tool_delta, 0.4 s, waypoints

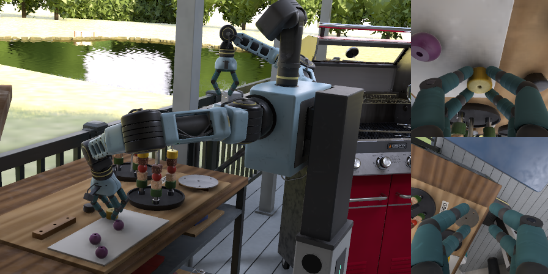R 91 300 1992, 0 100 0, 100 0 -2, 27, tips 19 -22 131, 19 22 131, -19 22 131, -19 -22 131. L -243 596 1443, 15 94 31, -91 0 43, 17, tips 19 16 130, 19 -16 130, -19 -16 130, -19 16 131. Base. Camera 639, 1 24 97, 100 -6 0

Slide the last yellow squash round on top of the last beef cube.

R500500500500500500501t500500500i500500500m500500500r500500500 L456495434500500500486t499497499i500508497m500506498r500493498 B500500500
